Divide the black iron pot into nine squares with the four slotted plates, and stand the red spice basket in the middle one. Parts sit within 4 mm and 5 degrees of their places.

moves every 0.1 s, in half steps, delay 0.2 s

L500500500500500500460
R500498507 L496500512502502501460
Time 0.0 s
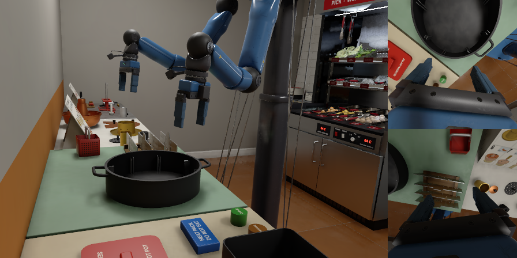C512 R425533593494599491434503575094e494502637 L498546475492600499562506578094e549512536

R499496516499502504500 L488502531502506504460
R497494532500506507500 L478508556503512507460
R496492548500508510500 L470514581505518511460
R495492560499510512500 L465518595506520512471
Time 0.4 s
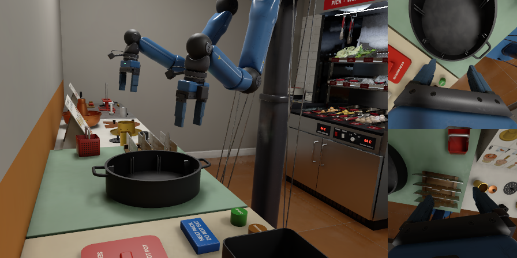C512 R425533595491599491435502576094e495502638 L496546480490599501564506576068e549513538

R494494569498512513500 L462520600509520511500
R491492572500512514500 L462520600511518512500
R491492572501512516500 L463522599512518511500
R492494570500512514500 L463524599512518511500
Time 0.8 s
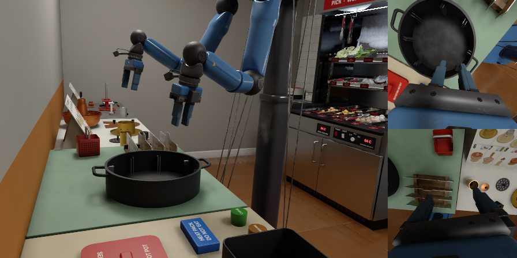C512 R424531609481598491442496581094e500506644 L488550501482598508575508566032e554515547

R492496570499512516500 L462522600512516511500
R492496570499512516500 L463522601513516509500
R494496571500512514500 L465522600514516508500
R493496573501512516500 L465524600514514508500
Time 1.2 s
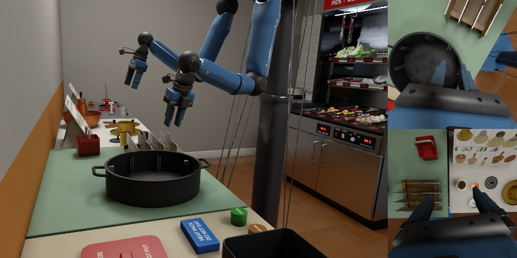C512 R422530625469595493450490586094e507511651 L480556523477595519582508557032e559516554

R491496572501512516500 L465524600514514508500
R491494572500512514500 L463524599517514507500
R491496572500514514500 L463524599515512506500
R494498571500514514500 L463524599515510506500
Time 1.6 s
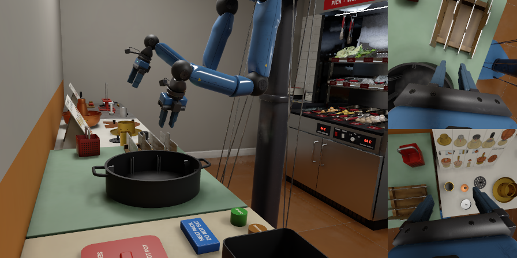C512 R421529641458591496460485590094e514513657 L473561546475591532588507548032e561516556

R493496573500512517500 L465524600517510504500
R492498570500512517500 L465524600516510501500
R495498567500512514500 L466526598514510500500
R495500560499510512500 L468528585514508500500
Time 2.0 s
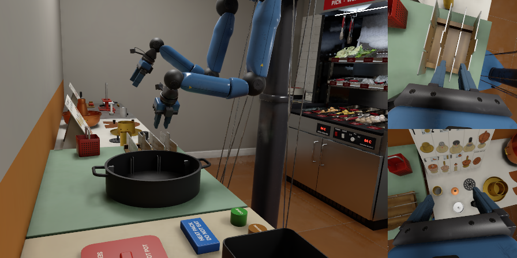C512 R419528658447585501471481594094e521515661 L465567568476586545591504541032e559516557

R496502548500508510500 L474532569512506501500
R495500535500506507500 L481534545507504500500
R497500525501504506500 L491534520
R500500514 L498524506502500501500
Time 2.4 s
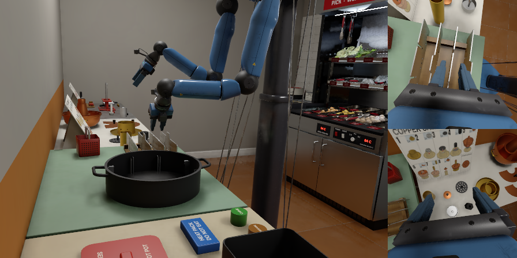C512 R418528670440580504479479596094e525516663 L460574586479582553593500536032e552516557

hold
hold
L498500499
hold
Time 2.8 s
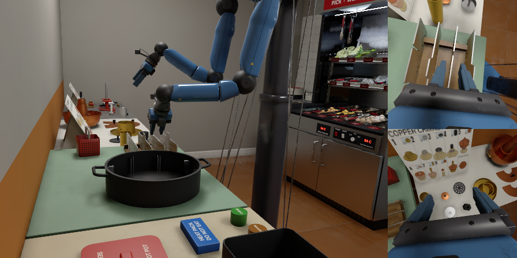C512 R418528673439579505481479596094e526516663 L459578587479581555594500535032e550515558

hold
hold
L500512500
L500528500
L503540500
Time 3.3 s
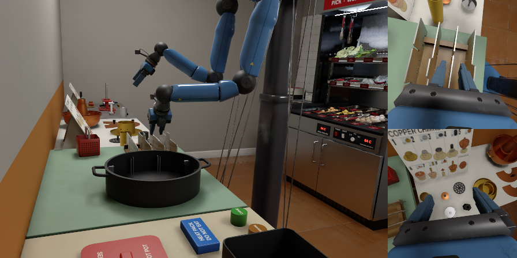C512 R418528673439579505481479596094e526516663 L459578587479581554594500535032e550515558

L501546498
L500538500
L500524500
L500512500
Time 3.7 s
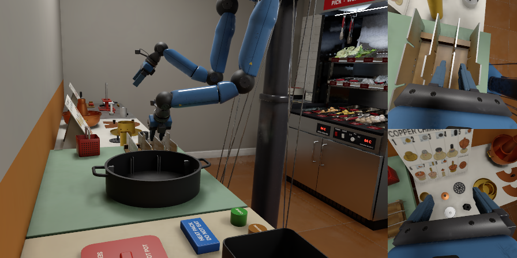C512 R418528673439579505481479596094e526516663 L459586587479581555594500535032e547515558

hold
hold
hold
L500500500500500500468
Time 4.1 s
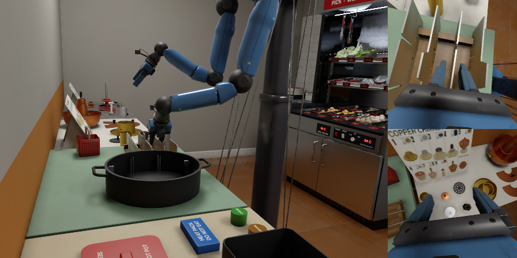C512 R418528673439579505481479596094e526516663 L459590587479581554594500535032e546515558

hold
L500498500
hold
hold
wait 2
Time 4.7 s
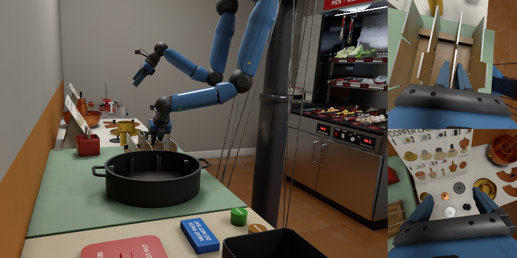C512 R418528673439579505481479596094e526516663 L459590587479581554594500535011e546515558

hold
L500488500
L500470500
L500446497
L503424492
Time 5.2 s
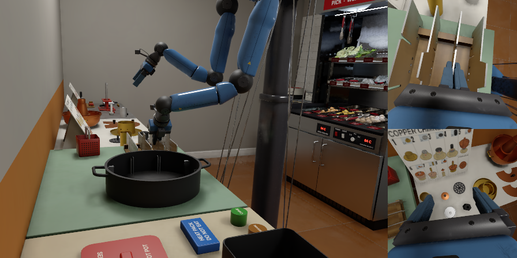C512 R418529673439579505481479596094e526516663 L459589587479581554594500535007e547515558

L508420479
L512436455
L518452432
L522462413
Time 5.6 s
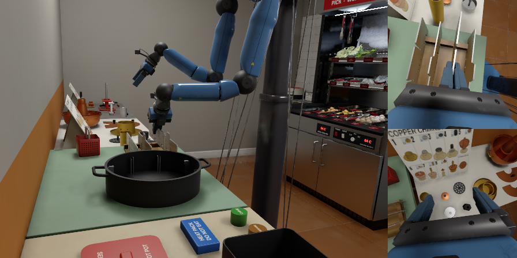C512 R418528673439579505481479596094e526516663 L459575585479581554594500535007e551515557

L524472402
L525484398
L526492396
L527496395
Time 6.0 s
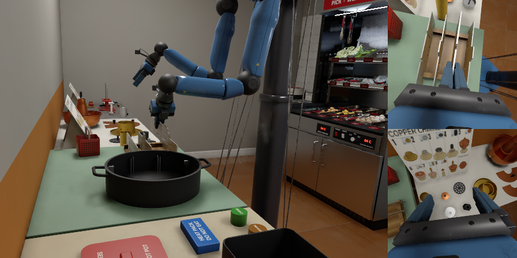C512 R418528673439579505481479596094e526516663 L464566567479581555594500535007e553516555

L527496395
L526498396
L526500396
L527500395
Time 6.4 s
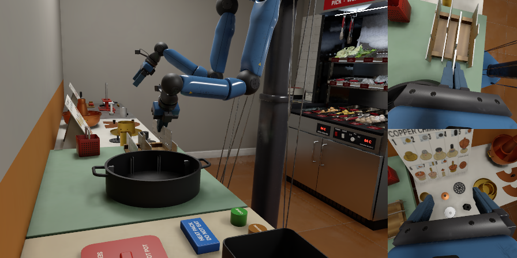C512 R418528673439579505481479596094e526516663 L469565544479581555594500535007e551515550

L527500395
L527502395
L525504401
L524504410
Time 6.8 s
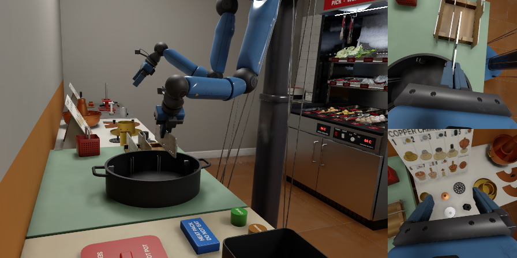C512 R418528673439579505481479596094e526516663 L475566521479581555594500535007e547513542

L520504426
L515506447
L509504470
hold
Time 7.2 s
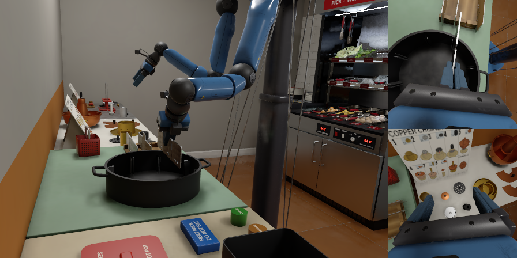C512 R418528672439579505481479596094e526516663 L479567501479581555594500535007e542509530

L500496500500498500500
hold
L500498500
hold
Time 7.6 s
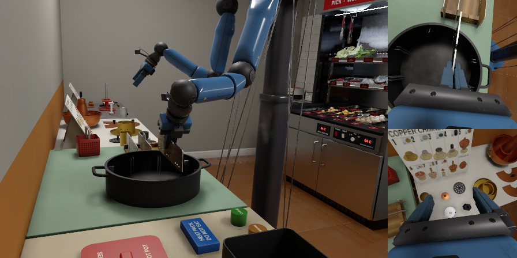C512 R418528672439579505481479596094e526516663 L480568497479581554593500536007e541508527

hold
L503500500500502500500
L504504501
L502512501
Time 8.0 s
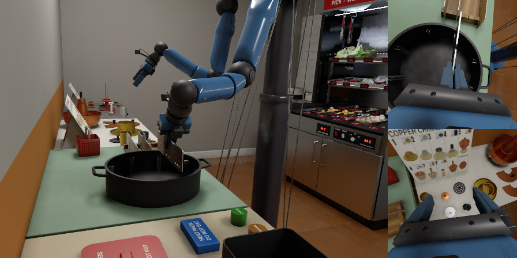C512 R418528672439579505481479596094e526516663 L480568497479581554593500536007e541508527

L502520501
L500526500
L500530500
L500534500
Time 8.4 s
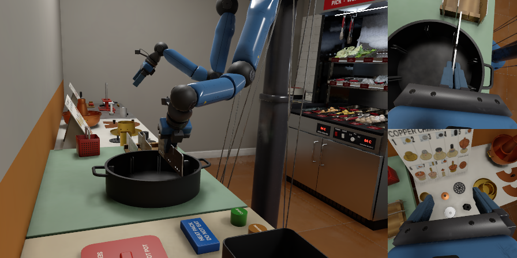C512 R418528673439579505481479596094e526516663 L480572497479581555594500535007e541507527

L501540498500500500500
L501542498
L502540501
L500534500
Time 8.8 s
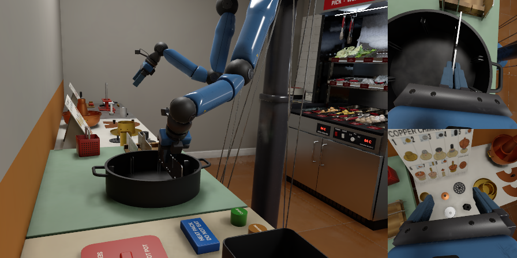C512 R418528673439579505481479596094e526516663 L480581497479581555594500535007e539506524

L500528500
L501520498
L503514500
hold
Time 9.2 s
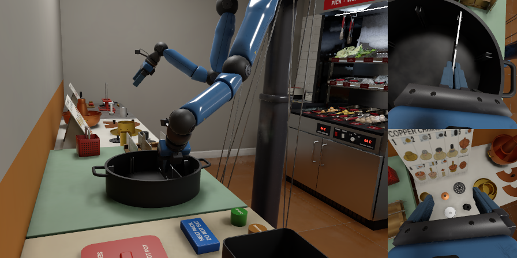C512 R418528672439579505481479596094e526516663 L480589497479581555594500535007e536503520

hold
L502500501
hold
L502502501501500498525
hold
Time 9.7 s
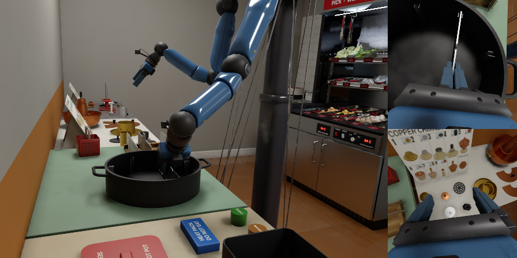C512 R418528673439579505481479596094e526516663 L480590497479581555594500535007e535502519

hold
L502502501500500500500
hold
hold
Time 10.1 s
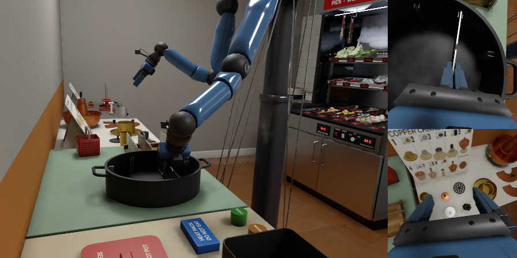C512 R418528673439579505481479596094e526516663 L480590497480581555594500535007e535502519

hold
hold
L500496500
L498480499
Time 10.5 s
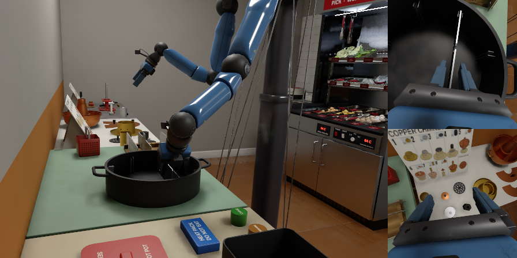C512 R418528673439579505481479596094e526516663 L481591497480581555594500535032e535502519

L499462502
L496446509
L490438522
L474446545
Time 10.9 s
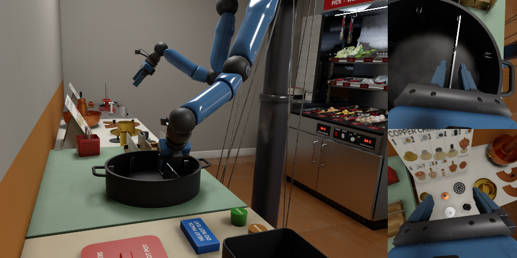C512 R418528673439579505481479596094e526516663 L480586497480581555594500535032e537504522

L460458567
L451466581
L448468585503500502500
L447468587
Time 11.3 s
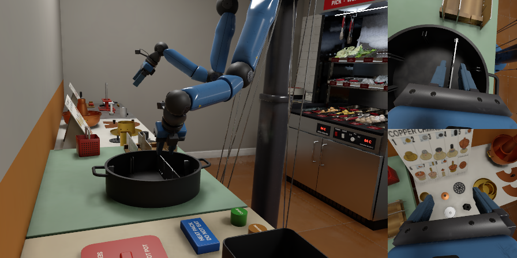C512 R418528673439579505481479596094e526516663 L475575506480581555594500535032e540509531

L448470585
L448470585
L448470588
L447470587504500501500
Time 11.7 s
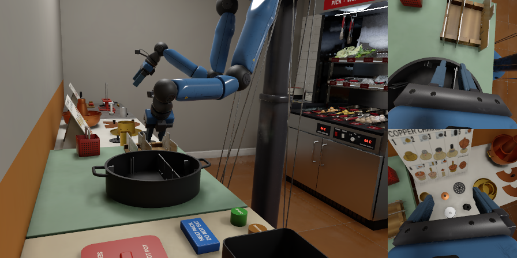C512 R418528673439579505481479596094e526516663 L464568525479581555594500535032e540511540

L447472587
L447472587
L448472585
L448472585
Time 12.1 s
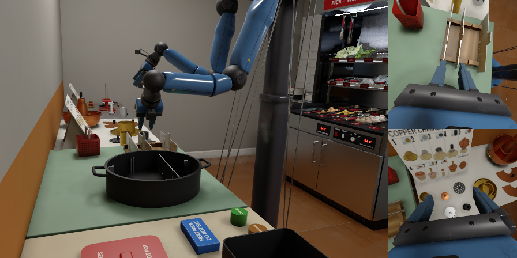C512 R418528673439579505481479596094e526516663 L452562545479580557594499535032e537511545

L448474585502500501500
L452478579
L456482570
L468488553502498501500
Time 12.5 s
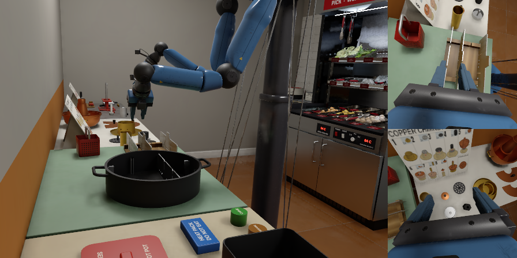C512 R418528673439579505481479596094e526516663 L441556565479580557594499535032e531509550

L479492534
L491496516502500501500
hold
hold
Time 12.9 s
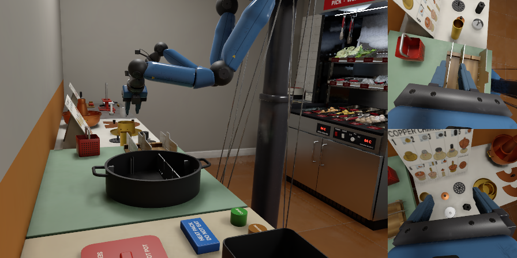C512 R418529673439579505481479596094e526516663 L433553577478579557593499536032e525507553

hold
hold
R500504500 L500502500
R500516500e502516501 L500514500e502516501
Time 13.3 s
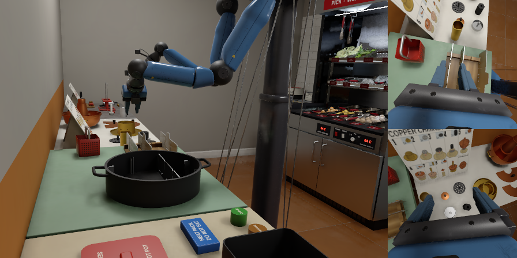C512 R418528673439579505481479596094e526516663 L433553578478579558593500536032e525507553

R500530500e500532500 L500530500e502534501
R500542500e503542500 L500542500e502542501
R500550500e506542499 L500550500e500542500
R500550500e506542499 L500550500e500542500
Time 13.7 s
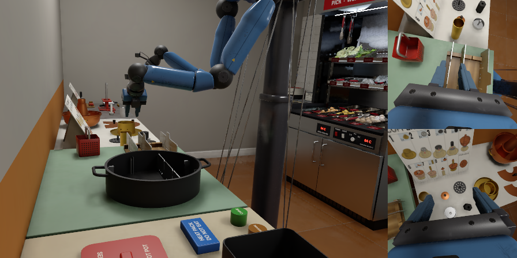C512 R418534673439579505481479596094e527519663 L433558578478579558593500536032e525511553

R500540500e500540500 L500542500e500542500
R502536501e500540500 L500538500e500540500
R502538501e500540500 L500538500e500540500
R500540500e500540500 L500540500e502542501
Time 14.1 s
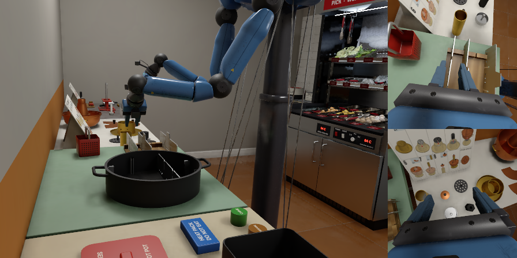C512 R418544673439579505481479596094e527529663 L433568578478579558593500536032e525520553

R500538500e500540500 L500538500e502542501
R500528500e496540499 L500528500e502542501
R500512500e496526499 L500512500e502526501
hold
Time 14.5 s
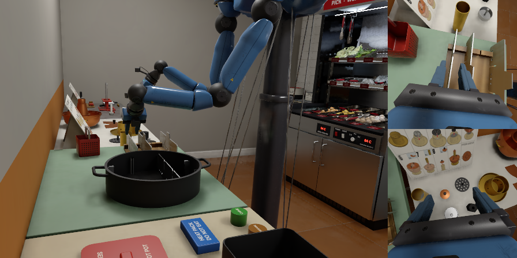C512 R418553673439579505481479596094e527538663 L433577578478579558593500536032e525529553

hold
hold
hold
L500514500
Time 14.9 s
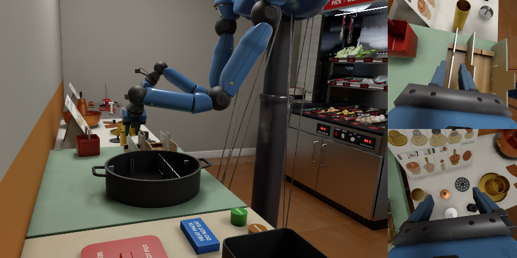C512 R418553673439579505481479596094e526541663 L433578578478579558593500536032e525532553

L500530500
L500540500
L501546498
L501538498
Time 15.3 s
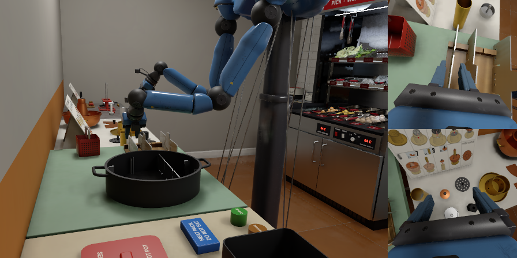C512 R418553673439579505481479596094e526541663 L433582578478579558593499536032e525532553

L500524500
L500512500
hold
hold
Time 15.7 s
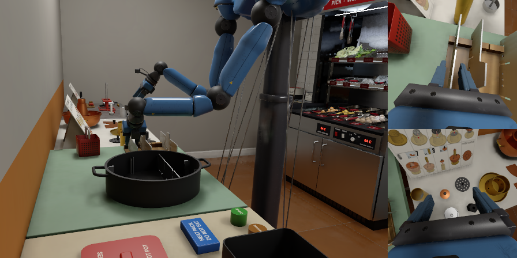C512 R418553673439579505481479596094e526541663 L433589578478579558593499536032e524532553

hold
L502498501500500500468
hold
L500500500
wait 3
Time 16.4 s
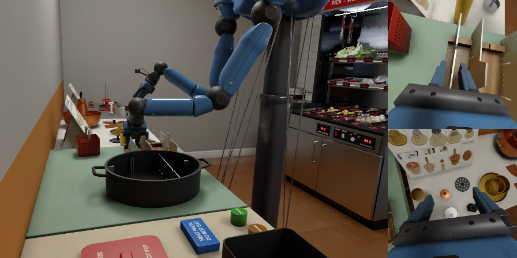C512 R418553673439579505481479596094e526541663 L433590578478579558593500536032e525532553

hold
hold
hold
hold
L500488500
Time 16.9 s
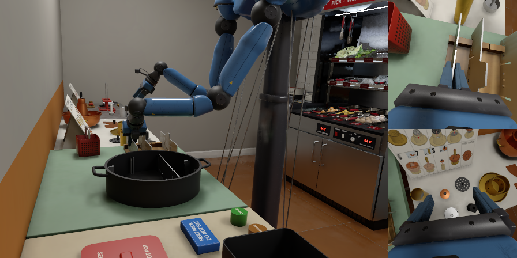C512 R418553673439579505481479596094e526541663 L433590578478579558593500536007e524532553

L500470500
L500444497
L502420494
L508416479
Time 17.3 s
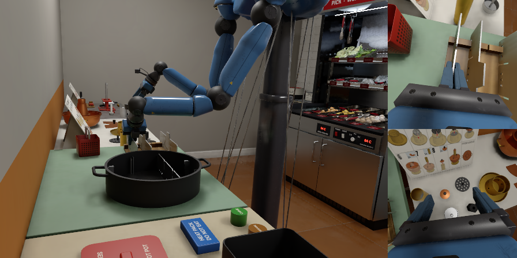C512 R418554673439579505481479596094e526541663 L433587578478579558593499536007e525532553

L515430454
R501500498 L522448430
R501500498 L525462412
L527476402
